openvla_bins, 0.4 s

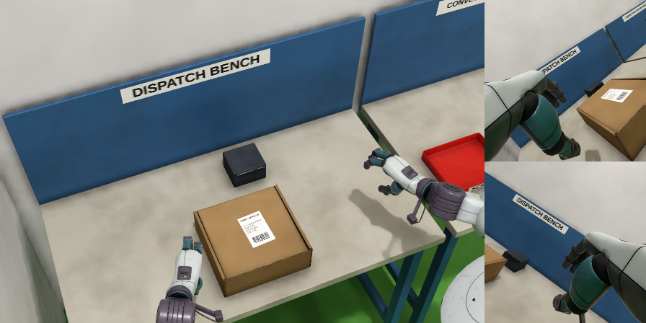R 403 45 1925, -34 14 93, -47 -88 -4, 60, tips 21 18 153, 30 98 155, 6 99 155. L -128 287 1738, 3 17 99, 0 99 -17, 85, tips 21 -5 153, 30 -110 155, 6 -111 155. Base. Camera 2610, -2 -65 -76

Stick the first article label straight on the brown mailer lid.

done
